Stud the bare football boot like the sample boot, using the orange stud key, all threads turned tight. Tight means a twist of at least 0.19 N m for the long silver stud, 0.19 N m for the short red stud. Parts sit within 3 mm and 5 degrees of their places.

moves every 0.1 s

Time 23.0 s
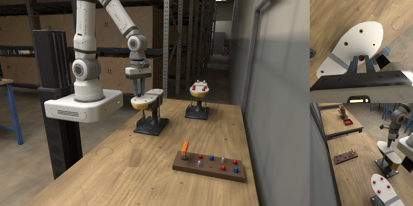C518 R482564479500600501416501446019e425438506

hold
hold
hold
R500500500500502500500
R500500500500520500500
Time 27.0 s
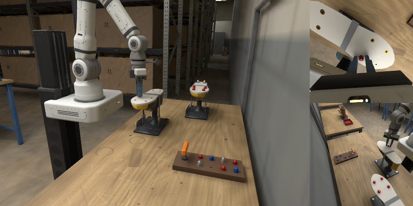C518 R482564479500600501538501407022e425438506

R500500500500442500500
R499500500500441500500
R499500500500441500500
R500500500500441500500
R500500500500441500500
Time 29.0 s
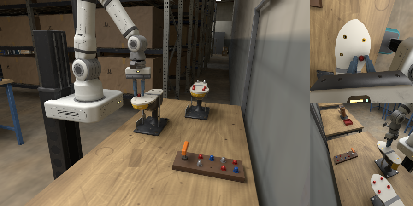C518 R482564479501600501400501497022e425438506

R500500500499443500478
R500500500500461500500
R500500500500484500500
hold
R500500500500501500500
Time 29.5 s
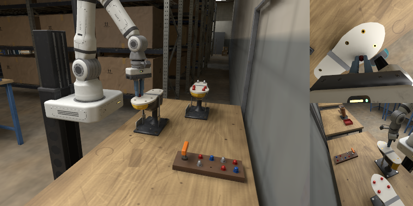C518 R482564479500600500418500443013e425438506

R500500500500520500500
R500500500500543500500
R500500500500555500500
R500500500500558500500
R500500500500559500500
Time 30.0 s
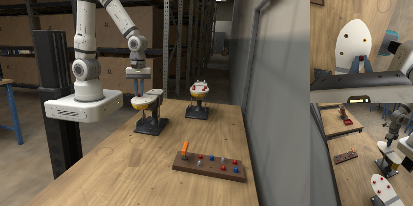C518 R482564479500600500401500513013e425438506

R500500500500559500500
R500500500500559500500
R500500500500559499500
R500500500500559499500
R501500500501560500500
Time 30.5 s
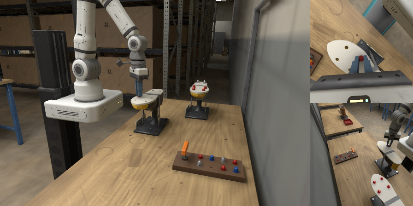C518 R482564479500600499465501594013e425438506

R501500500501559500500
R501500499500559500500
R501500499500559500500
R500500499500559500500
R500500499500559500500
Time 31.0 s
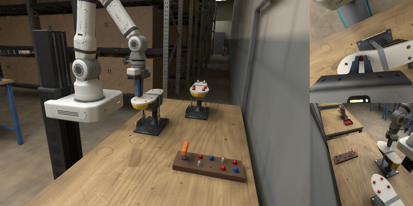C518 R482564479499600500559500581013e425438506

R500500499500559500500
R500500499500559500500
R500500499500559500500
R500500499500559500500
R500500499500559500500
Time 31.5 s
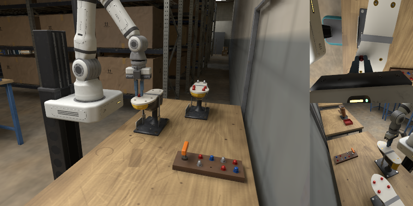C518 R482565479500600501597500475013e425438506

R500500499500559500500
R500500499500559500500
R500500499500560500500
R499500499500558500500
R499500499500539501500
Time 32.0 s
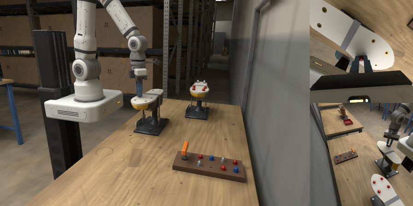C518 R482565479500600501532501405013e425438506

R499500500500516501500
hold
hold
R499500500500500500510
R499500500500500500509
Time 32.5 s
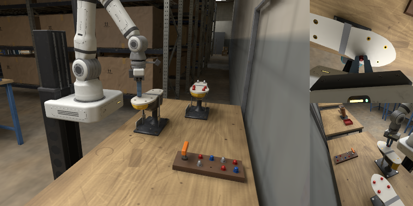C518 R482565479500600501508501400013e425438506

hold
hold
hold
R500496500
R500492500
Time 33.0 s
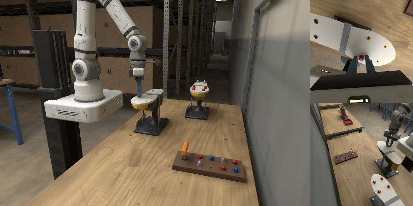C518 R482564479500600501508501400022e425438506

R500487500
R501483499500499500507
R505483493500487500500
R512486484500471500500
R520492473500462500500
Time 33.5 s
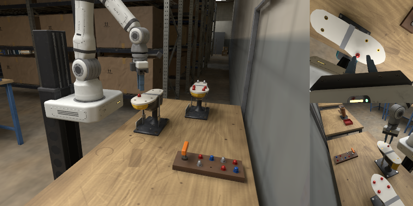C518 R486556474500600501535501407029e421437507

R526497464499460500500
R529500459499460500500
R531502457500460500500
R531505457500460500500
R531507457500460500500
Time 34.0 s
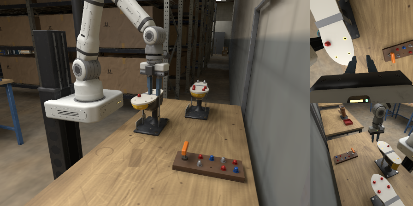C518 R500556455499600501586501448029e438442495

R531510457499459499500
R530514458499459499500
R529518459499460500500
R529521460500460500500
R529524461500459499500
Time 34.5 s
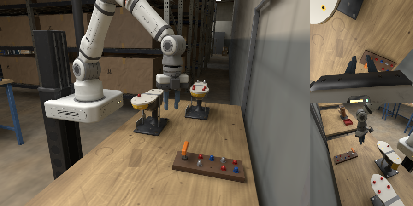C518 R518566430499600501596500528029e456453479

R528525462499459499500
R528524462499460499500
R528524462499460500500
R527525462500460500500
R526526464500459499500
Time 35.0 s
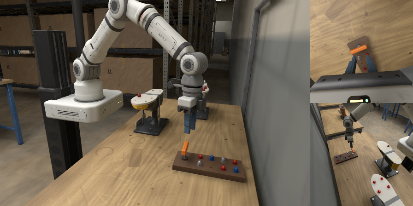C518 R531578412499600501558500582029e471471463

R522525470499459499500
R516523477499460499500
R510518486500460499500
R505514493500461500500
R502508498499473500500
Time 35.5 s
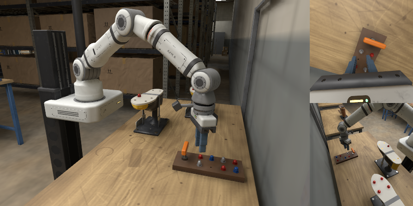C518 R539589401500600501487499599029e478486455

hold
hold
R500499500
hold
R500503500
R500507500
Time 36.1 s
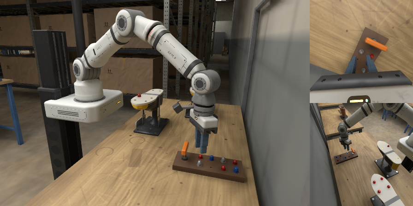C518 R539590401500600500478500598029e478487455

R500514500
R500521500
R500524501
R500524501
R500519500
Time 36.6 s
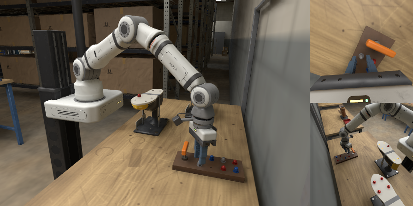C518 R539602401500600500478500598029e481492453

R500513500
R500506500
R500502500
R500500500500500500471
hold
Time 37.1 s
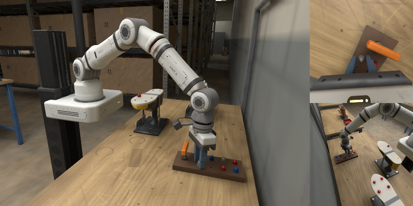C518 R539605401500600500478500598024e482495452

hold
hold
hold
hold
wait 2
R500494500
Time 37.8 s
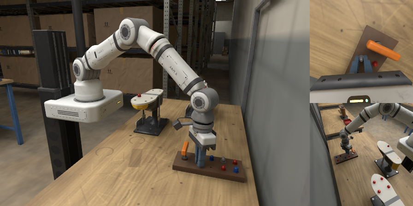C518 R539605401500600500478500598013e482495452

R500489500
R500483500
R499478501500499500500
R498471504500497500500
R496465509500494500500
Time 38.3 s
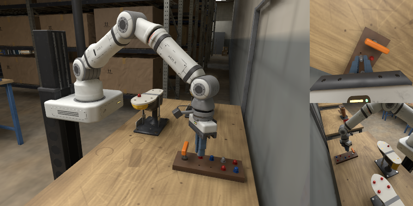C518 R539593402500600500475500597013e479488454

R492463522500490500500
R487463535500485500500
R483466544500479500500
R482470548500475500500
R481473550501471501500
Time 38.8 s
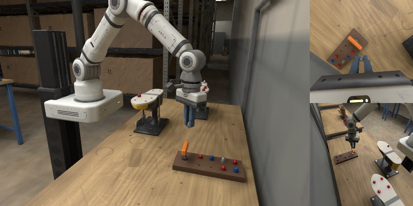C518 R531575422501600499443501582013e470467468

R482473550501468501500
R481473550500466500500
R481474550500464500500
R482474550501462500500
R482475551501460501500
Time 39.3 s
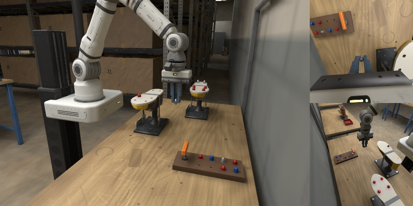C518 R521561449501600500404501529013e456450486

R481478552500460501500
R480482553500461500500
R480486554501462500500
R480490554501462500500
R480494555501464501500
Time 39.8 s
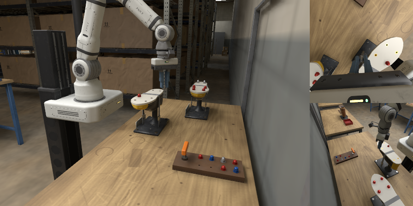C518 R510553478501600500409500459013e440441502

R480496556501467501500
R480497555501470500500
R480498554501473500500
R483502548501477500500
R487506539501482500500
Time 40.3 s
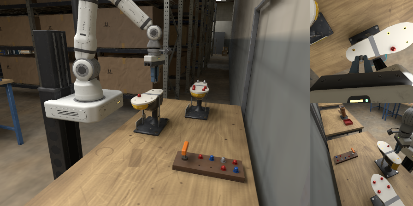C518 R500553505500600500440500420013e427438510

R492509525501487500500
R496510513500492500500
R499507505500496500500
hold
hold
hold
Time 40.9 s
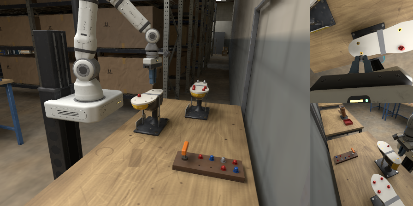C518 R498556510500600500449500414013e427438512

hold
hold
R501500499
hold
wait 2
R499506501
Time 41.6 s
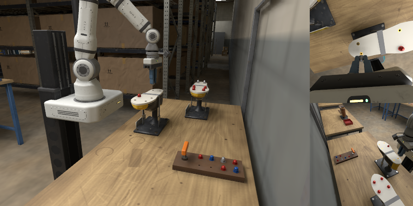C518 R498556510500600500449500414013e427438512

R499512501
R500515501
R500514500
R499510500
R500506500
